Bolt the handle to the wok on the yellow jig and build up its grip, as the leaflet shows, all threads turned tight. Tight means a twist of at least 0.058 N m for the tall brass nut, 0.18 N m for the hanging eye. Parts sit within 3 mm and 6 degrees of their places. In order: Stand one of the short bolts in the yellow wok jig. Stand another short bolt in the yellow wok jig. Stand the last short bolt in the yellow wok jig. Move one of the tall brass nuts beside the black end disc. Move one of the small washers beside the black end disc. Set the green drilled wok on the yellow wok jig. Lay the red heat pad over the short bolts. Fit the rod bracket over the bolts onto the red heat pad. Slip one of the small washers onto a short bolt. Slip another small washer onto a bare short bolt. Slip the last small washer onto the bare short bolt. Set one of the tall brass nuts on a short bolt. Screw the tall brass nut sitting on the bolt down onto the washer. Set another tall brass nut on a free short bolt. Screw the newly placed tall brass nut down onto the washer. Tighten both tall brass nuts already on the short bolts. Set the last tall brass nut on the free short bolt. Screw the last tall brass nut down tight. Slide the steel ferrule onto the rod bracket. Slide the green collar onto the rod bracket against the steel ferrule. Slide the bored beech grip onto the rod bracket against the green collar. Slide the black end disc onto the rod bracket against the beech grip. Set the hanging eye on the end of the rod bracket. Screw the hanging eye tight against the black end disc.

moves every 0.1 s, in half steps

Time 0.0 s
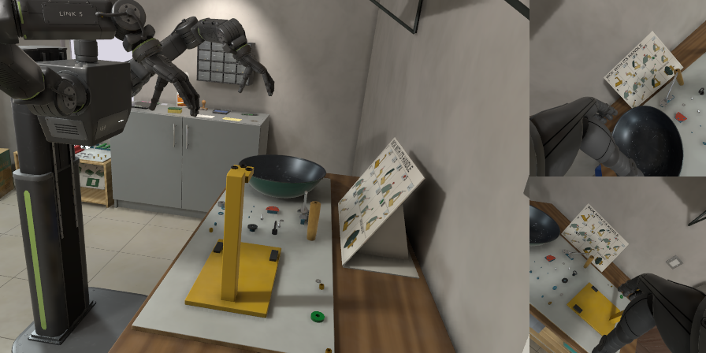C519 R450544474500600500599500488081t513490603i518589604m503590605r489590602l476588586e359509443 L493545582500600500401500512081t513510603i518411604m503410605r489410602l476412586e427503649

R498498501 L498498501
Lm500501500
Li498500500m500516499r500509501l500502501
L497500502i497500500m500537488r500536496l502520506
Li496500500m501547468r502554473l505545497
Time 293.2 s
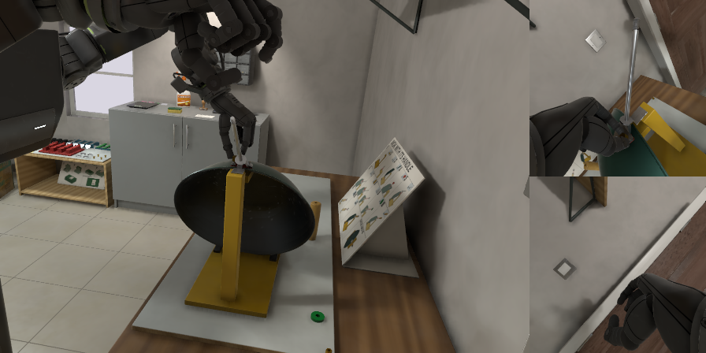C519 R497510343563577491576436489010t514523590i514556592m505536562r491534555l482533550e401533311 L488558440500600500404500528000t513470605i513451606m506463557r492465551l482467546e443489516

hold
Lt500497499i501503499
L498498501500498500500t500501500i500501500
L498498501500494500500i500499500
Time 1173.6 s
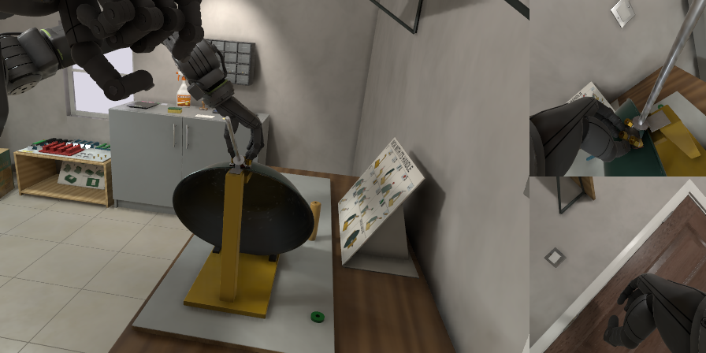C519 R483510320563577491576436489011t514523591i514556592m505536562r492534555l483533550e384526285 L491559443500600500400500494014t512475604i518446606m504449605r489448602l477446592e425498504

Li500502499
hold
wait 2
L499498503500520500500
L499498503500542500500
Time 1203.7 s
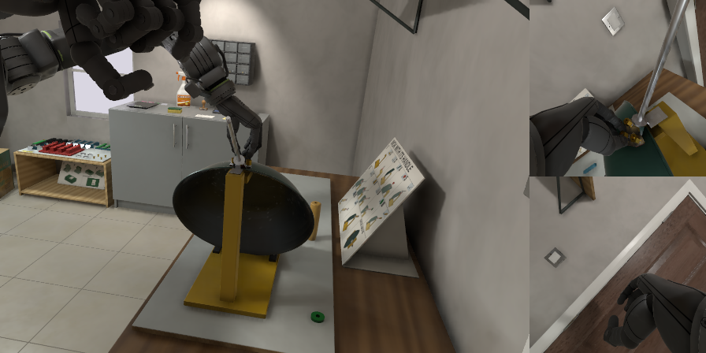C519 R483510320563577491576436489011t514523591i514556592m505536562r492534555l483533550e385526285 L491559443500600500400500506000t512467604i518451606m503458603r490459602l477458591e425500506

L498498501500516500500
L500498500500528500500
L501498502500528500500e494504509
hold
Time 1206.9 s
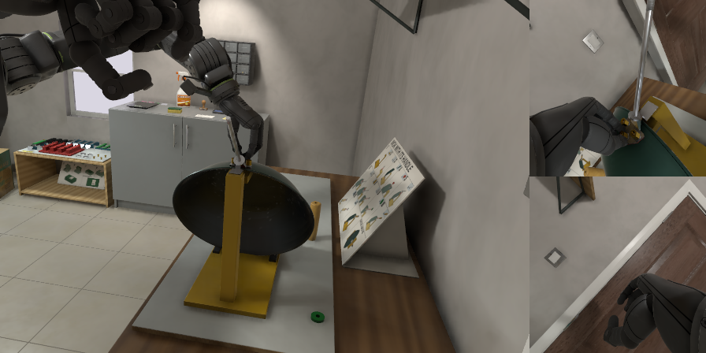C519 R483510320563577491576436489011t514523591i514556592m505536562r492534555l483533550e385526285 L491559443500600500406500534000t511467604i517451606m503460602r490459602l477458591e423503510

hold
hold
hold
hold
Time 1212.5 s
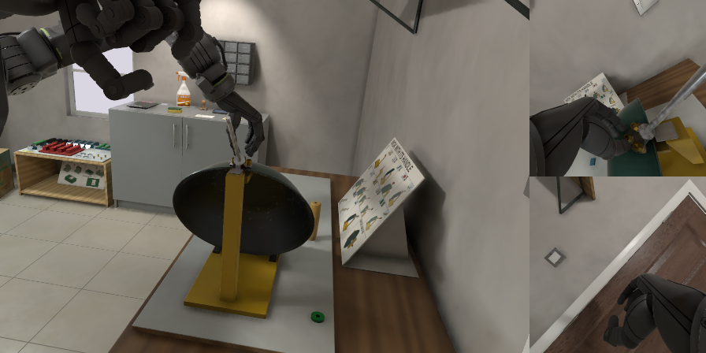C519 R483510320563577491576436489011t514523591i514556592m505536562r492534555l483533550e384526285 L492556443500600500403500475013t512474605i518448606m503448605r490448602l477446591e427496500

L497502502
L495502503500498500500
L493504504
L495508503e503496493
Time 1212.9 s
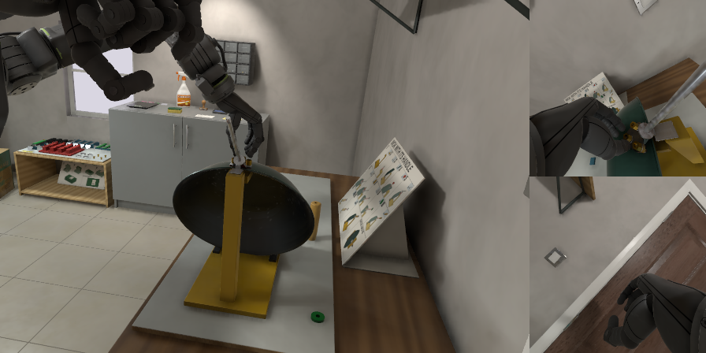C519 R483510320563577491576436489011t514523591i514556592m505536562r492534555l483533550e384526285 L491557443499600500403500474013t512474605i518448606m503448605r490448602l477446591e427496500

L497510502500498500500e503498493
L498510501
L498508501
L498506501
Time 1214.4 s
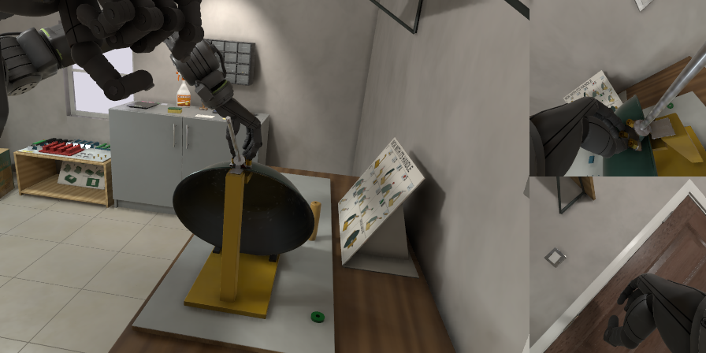C519 R483510320563577491576436489011t514523591i514556592m505536562r492534555l483533550e384526285 L491559443499600500404499473009t512471605i518448605m503450605r490450602l476448591e428496499

Lt500495500i499500500m500505500r500504500l500504500
Lt500500499m500505500r500504500l500504500
Lt500495498i500502499m500500499r500504500
Lt501487495i500506498m500501498l501502500
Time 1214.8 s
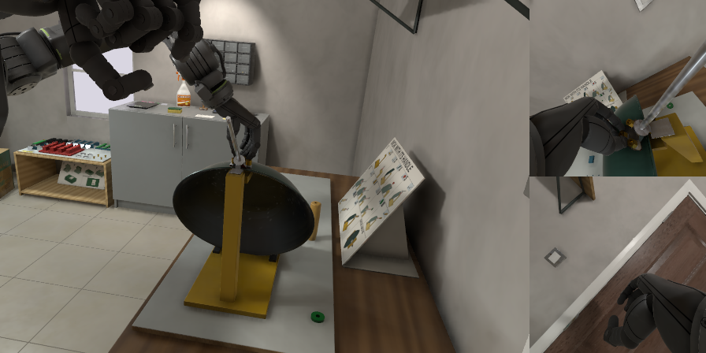C519 R483510320563577491576436489011t514523591i514556592m505536562r492534555l483533550e384526285 L491559443499600500404499473004t512469605i517448605m503457605r490455602l476453591e428496499

Lt502480492i500510497m500502498
Lt503479491i499510497
hold
Li499512496m501502499l500501500
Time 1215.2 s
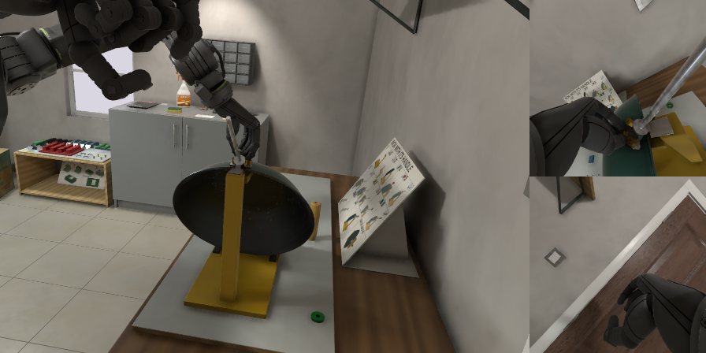C519 R483510320563577491576436489011t514523591i514556592m505536562r492534555l483533550e385526285 L491559443499600500404499473000t512465604i517448605m503458603r490456602l477454591e428496499

Lt503482492
hold
hold
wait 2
L499498503499512498500
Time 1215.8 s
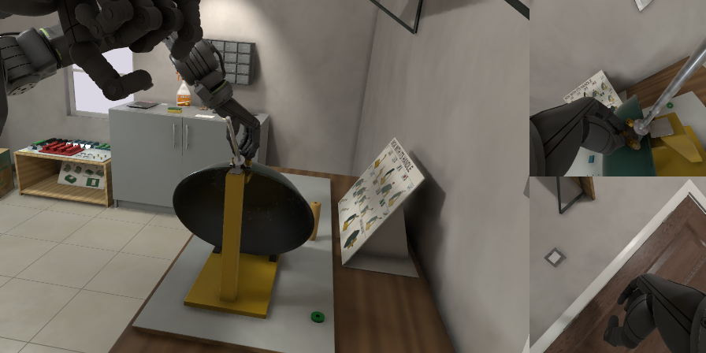C519 R483510320563577491576436489011t514523591i514556592m505536562r492534555l483533550e385526285 L491559443499600500404499473000t512466604i517449605m504459603r490456602l477455591e428496499

L499498503499522498500
L501498504500520500500
L499498503500512500500
L501498502
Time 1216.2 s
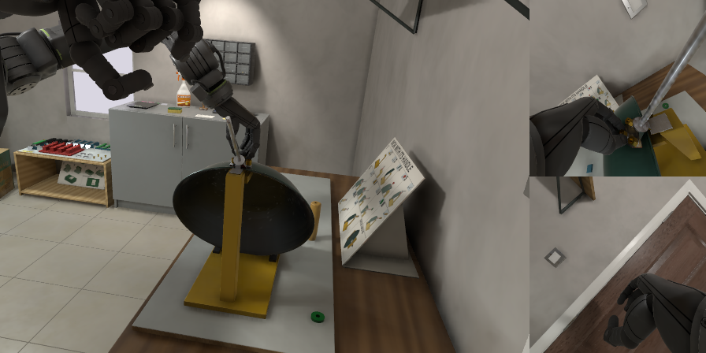C519 R483510320563577491576436489011t514523591i514556592m505536562r492534555l483533550e385526285 L491559443500600500402500482000t513466604i517449605m504459603r490456602l477455591e427497501

hold
hold
L501498502500510500500
L501498502500518500500
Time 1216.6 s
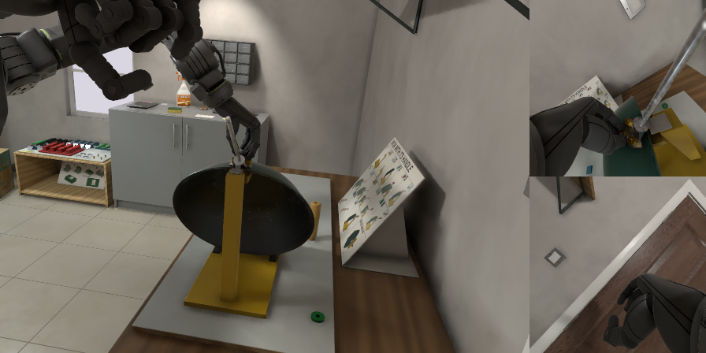C519 R483510320563577491576436489011t514523591i514556592m505536562r492534555l483533550e385526285 L491559443499600500401499484000t513466604i517449605m504459603r490456602l477455591e427497502

L501498502500518500500
hold
hold
hold
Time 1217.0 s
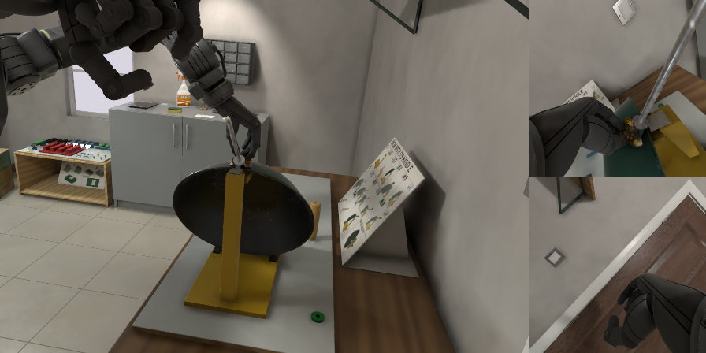C519 R483510320563577491576436489011t514523591i514556592m505536562r492534555l483533550e385526285 L491559443499600500400499492000t513466604i517449605m504459603r490456602l477455591e426498503

hold
L501498502499510498500
L501498502499518498500
L499498503499518498500
hold
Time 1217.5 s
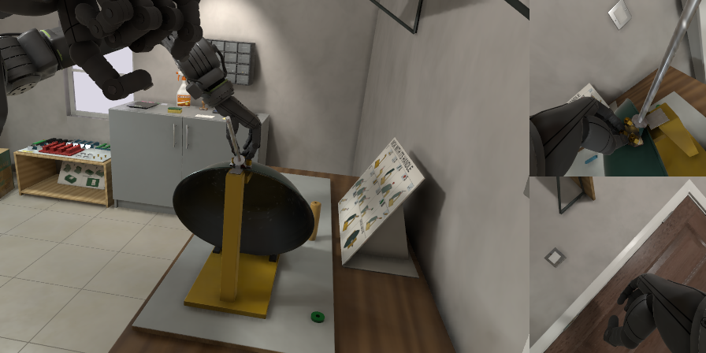C519 R483510320563577491576436489011t514523591i514556592m505536562r492534555l483533550e385526285 L491559443500600500400500499000t514466604i517449605m504459603r490456602l477455591e425499505

hold
hold
Li500513495m499499500
hold
hold
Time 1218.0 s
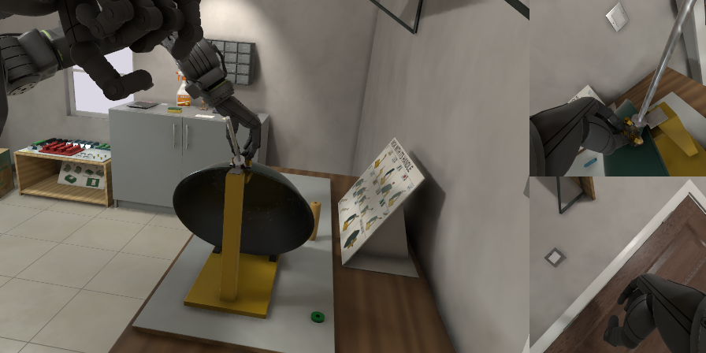C519 R483510320563577491576436489011t514523591i514556592m505536562r492534555l483533550e385526285 L491559443500600500400500501000t514466604i518449605m503459603r490456602l477455591e425499505

L501498502500492500500
L501498502500486500500e508488483
L501498502500480500500
L501496502502478499500
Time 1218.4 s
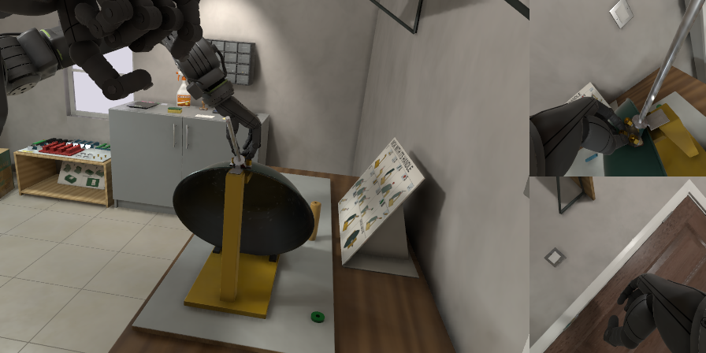C519 R483510320563577491576436489011t514523591i514556592m505536562r492534555l483533550e385526285 L491559443500600500400500496000t514466604i519449605m503458603r490456602l477455591e425498504

hold
L501498502
L501498502500496500500
hold
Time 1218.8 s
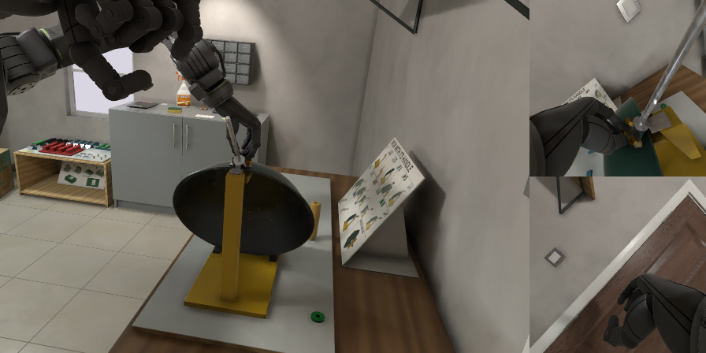C519 R483510320563577491576436489011t514523591i514556592m505536562r492534555l483533550e385526285 L491559443500600500401500487000t513466604i519449605m503458603r490456602l477455591e426497502

hold
hold
Lt503475487i498515493m501503499
Lt504473486i498516493
Li499517493m500503499r500501500
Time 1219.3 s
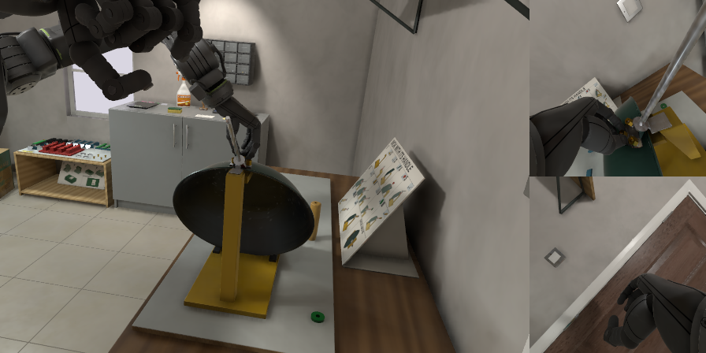C519 R483510320563577491576436489011t514523591i514556592m505536562r492534555l483533550e385526285 L491559443500600500401500486000t513466604i518449605m504459602r490456602l477455591e426497502

Lt504473486m500502499
Li499517493
hold
Lt505472485i496512495
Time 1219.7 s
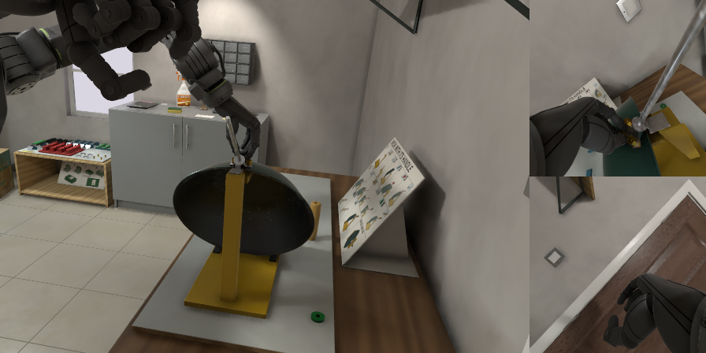C519 R483510320563577491576436489011t514523591i514556592m505536562r492534555l483533550e385526285 L491559443500600500401500487000t512465604i521453604m504461602r490457602l477455591e426497502

hold
hold
hold
L499500503
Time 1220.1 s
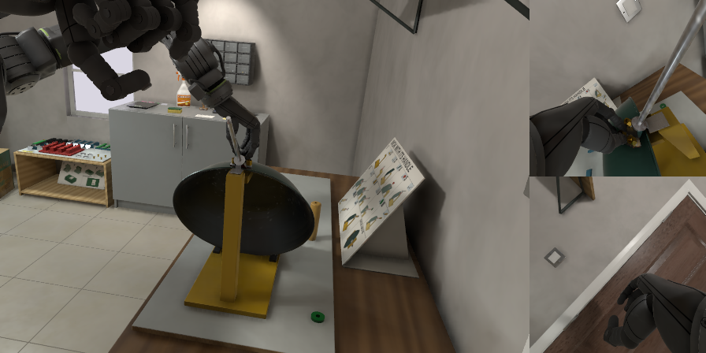C519 R483510320563577491576436489011t514523591i514556592m505536562r492534555l483533550e385526285 L491559443500600500401500487000t512464604i520451605m504461602r490457602l477455591e426497502

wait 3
Lt505474485
Lt504479489i498512495m500499501r500498500l500499501
Lt502493496i498506498m500494502r500495500l499495501
Lt501507500i498499499m500489503r500492500l500493500
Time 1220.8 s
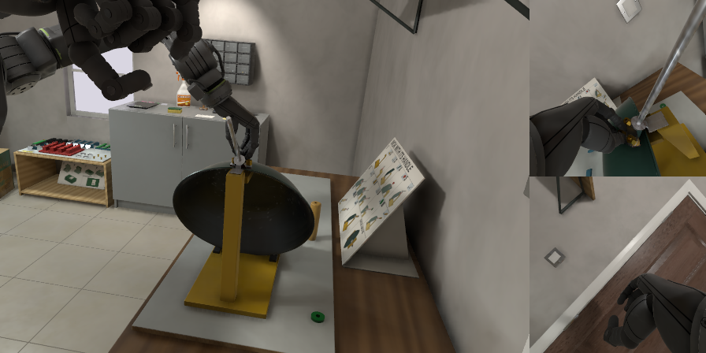C519 R483510320563577491576436489011t514523591i514556592m505536562r492534555l483533550e385526285 L490559442500600500401500487000t512463603i520451605m504461602r490456602l477454592e426497502

Lt501511501i498498500m499488503r500492500l500493500
Lt500510502i498498500m500485505l500495500
Lm500485505l500497500
Lt500502501i498501500m500495502
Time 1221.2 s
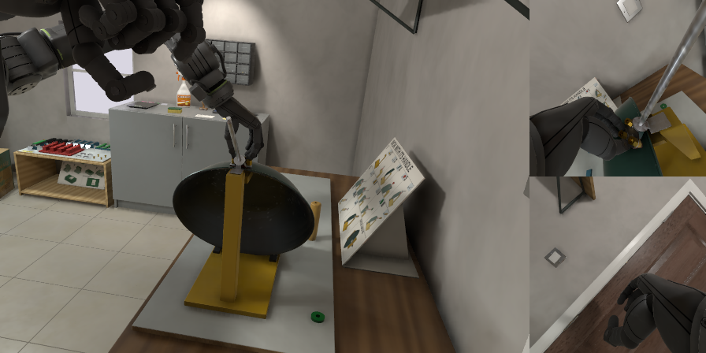C519 R484510320563577491576436489011t514523591i514556592m505536562r492534555l483533550e385526285 L491559443500600500401500487014t512474605i518448605m504446606r490448602l477446592e426497502

Lt500499500i499500500m500501500
Li500501500
Lm500503499
hold
hold
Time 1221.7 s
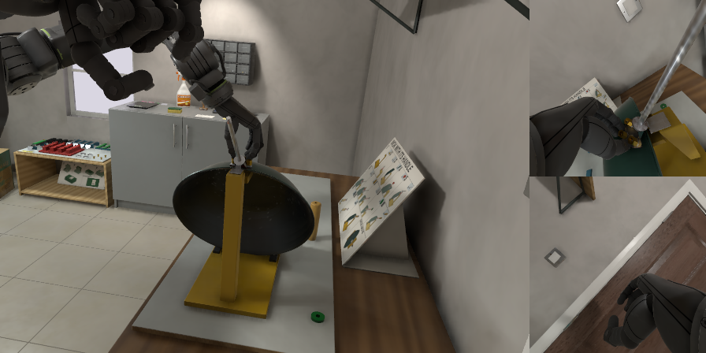C519 R483510320563577491576436489011t514523591i514556592m505536562r492534555l483533550e384526285 L491559443500600500401500487013t512473605i517447606m503448605r490448602l477446592e426497502

hold
L501496504
L504496507i500502499
L506496506
Li500501500
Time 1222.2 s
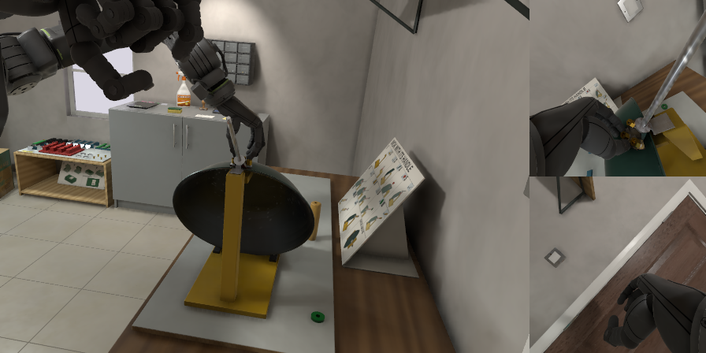C519 R483510320563577491576436489011t514523591i514556592m505536562r492534555l483533550e384526285 L492559443500600500401500487012t512473605i517449605m503448605r490448602l477446592e426497502

Li500499501
L498498501
Li500499500
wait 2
L496498501500492500500
L496500501500486500500
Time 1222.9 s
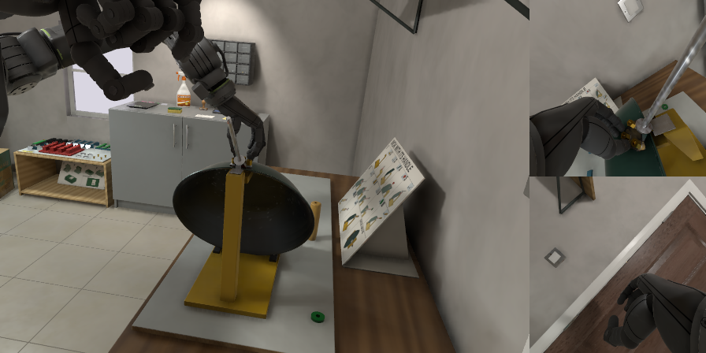C519 R483510320563577491576436489011t514523591i514556592m505536562r492534555l483533550e384526285 L492559444500600500401500486013t512473605i517448605m503448605r490448602l477446592e426497502

hold
L496500501500492500500
hold
hold
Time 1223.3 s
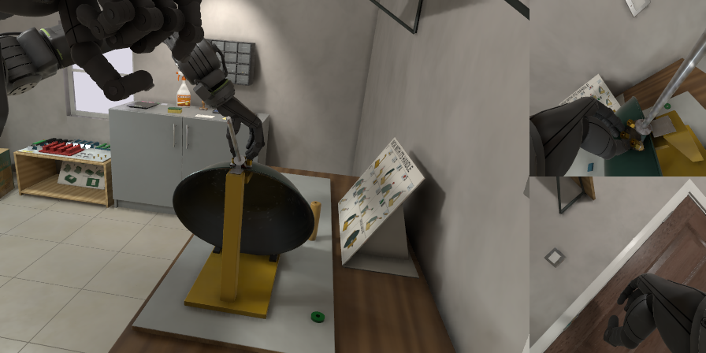C519 R483510320563577491576436489011t514523591i514556592m505536562r492534555l483533550e384526285 L492559443500600500402500480013t512473605i517448605m503448605r490448602l477446592e427497501

hold
Lt500496500i500503500m500503500r500502500l500503500
L497500499500498500500t500494500i500505500m500505500r500504500l500506500
Lt500494500i500505500m500505500r500504500
Lt500497500i500504500m500505500r500504500l500506500
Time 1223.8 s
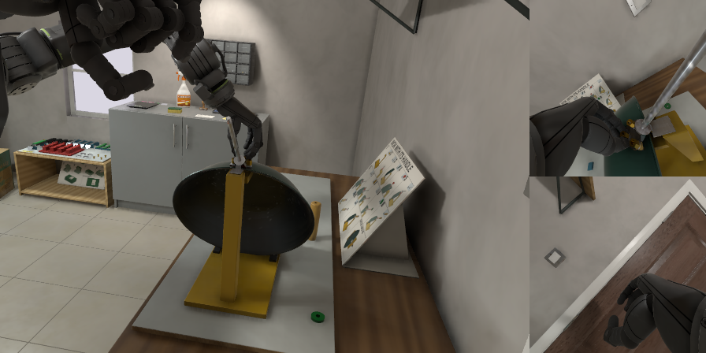C519 R483510320563577491576436489011t514523591i514556592m505536562r492534555l483533550e384526285 L491559443500600500402500479006t512470605i518450606m503452605r490451602l477451592e427496500

Lt500499499i500501499m500505500r500504500l500506500
Lt501495499i500503499m500500499r500506500
Lt502484494i500509497m500502498r500506500
Lt504473488i499515494m500504497
